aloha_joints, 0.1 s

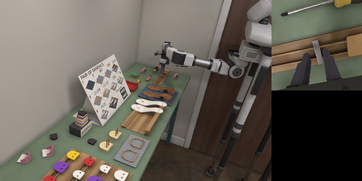R joints -23 95 95 92 -94 -85 -68, 748 -212 50, 0 1 -100, -1 -100 -1, 24. Torso joints 600. Base. Camera 373 1486 761, 29 -83 -47, -92 -38 11
[-0.394, 1.650, 1.667, 1.600, -1.645, -1.488, -1.191, 0.22, 0.600, 0.000, 0.000, 0.000]

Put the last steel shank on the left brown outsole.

[-0.398, 1.634, 1.677, 1.611, -1.625, -1.470, -1.206, 0.22, 0.600, 0.000, 0.000, 0.000]
